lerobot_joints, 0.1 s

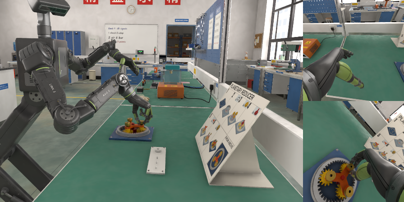R joints 30 34 -33 116 24 -89 39, 489 -183 66, 0 1 -100, 100 3 0, 12, tips 9 33 123, 24 63 125, 6 57 123, -10 41 58, -21 40 53. L joints 22 69 0 127 74 -73 62, 438 272 254, 12 -53 -84, -98 -22 -1, 96, tips 15 12 123, 21 -106 124, 4 -106 125, -13 -107 122, -28 -104 102. Torso joints 404. Base. Camera 400 -1332 399, 11 97 -20, 99 -11 2
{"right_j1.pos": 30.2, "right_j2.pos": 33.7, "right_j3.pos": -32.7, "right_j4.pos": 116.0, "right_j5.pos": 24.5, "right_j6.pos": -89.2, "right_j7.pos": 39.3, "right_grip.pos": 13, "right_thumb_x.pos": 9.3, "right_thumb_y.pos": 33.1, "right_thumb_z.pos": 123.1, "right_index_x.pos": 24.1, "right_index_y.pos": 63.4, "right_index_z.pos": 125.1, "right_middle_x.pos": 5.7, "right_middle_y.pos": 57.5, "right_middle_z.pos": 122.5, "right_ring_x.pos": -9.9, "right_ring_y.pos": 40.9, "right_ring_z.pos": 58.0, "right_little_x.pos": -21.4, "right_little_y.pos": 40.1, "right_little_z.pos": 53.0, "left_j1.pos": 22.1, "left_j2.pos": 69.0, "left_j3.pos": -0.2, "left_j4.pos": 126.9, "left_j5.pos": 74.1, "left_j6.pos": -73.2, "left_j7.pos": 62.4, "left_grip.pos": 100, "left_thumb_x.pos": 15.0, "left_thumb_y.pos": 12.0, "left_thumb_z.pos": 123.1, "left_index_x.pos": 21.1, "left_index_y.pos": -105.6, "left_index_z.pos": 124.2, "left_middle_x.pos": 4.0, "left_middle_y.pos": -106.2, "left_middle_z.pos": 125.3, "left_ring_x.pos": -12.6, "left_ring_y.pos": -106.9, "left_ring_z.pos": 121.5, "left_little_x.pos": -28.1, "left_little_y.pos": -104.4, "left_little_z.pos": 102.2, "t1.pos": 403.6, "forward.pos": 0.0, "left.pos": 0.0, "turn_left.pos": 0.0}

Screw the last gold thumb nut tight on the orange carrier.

{"right_j1.pos": 31.1, "right_j2.pos": 28.1, "right_j3.pos": -34.7, "right_j4.pos": 115.8, "right_j5.pos": 13.4, "right_j6.pos": -99.4, "right_j7.pos": 51.9, "right_grip.pos": 0, "right_thumb_x.pos": 22.3, "right_thumb_y.pos": 50.1, "right_thumb_z.pos": 118.1, "right_index_x.pos": 21.5, "right_index_y.pos": 52.8, "right_index_z.pos": 122.1, "right_middle_x.pos": 5.4, "right_middle_y.pos": 56.3, "right_middle_z.pos": 121.9, "right_ring_x.pos": -9.9, "right_ring_y.pos": 41.3, "right_ring_z.pos": 56.5, "right_little_x.pos": -21.3, "right_little_y.pos": 41.1, "right_little_z.pos": 51.5, "left_j1.pos": 21.9, "left_j2.pos": 69.0, "left_j3.pos": 0.0, "left_j4.pos": 126.9, "left_j5.pos": 74.1, "left_j6.pos": -73.1, "left_j7.pos": 62.3, "left_grip.pos": 100, "left_thumb_x.pos": 15.0, "left_thumb_y.pos": 11.9, "left_thumb_z.pos": 123.1, "left_index_x.pos": 21.1, "left_index_y.pos": -105.6, "left_index_z.pos": 124.2, "left_middle_x.pos": 4.0, "left_middle_y.pos": -106.2, "left_middle_z.pos": 125.3, "left_ring_x.pos": -12.6, "left_ring_y.pos": -106.9, "left_ring_z.pos": 121.5, "left_little_x.pos": -28.2, "left_little_y.pos": -104.4, "left_little_z.pos": 102.2, "t1.pos": 403.6, "forward.pos": 0.0, "left.pos": -0.1, "turn_left.pos": 0.0}
